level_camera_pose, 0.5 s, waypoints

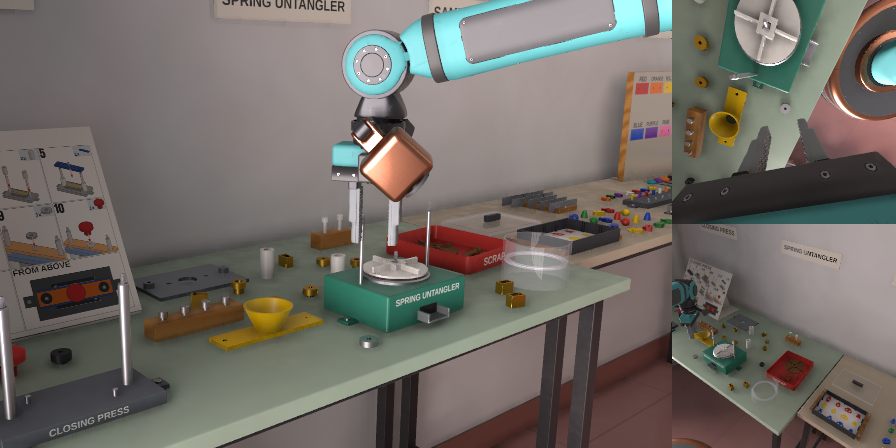R 57 245 1001, 0 100 0, 97 0 -25, 38. Camera 396, 0 23 97, 100 -2 0
R514561500500600500597500475038

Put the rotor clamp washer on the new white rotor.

R513596496500600500595500469038
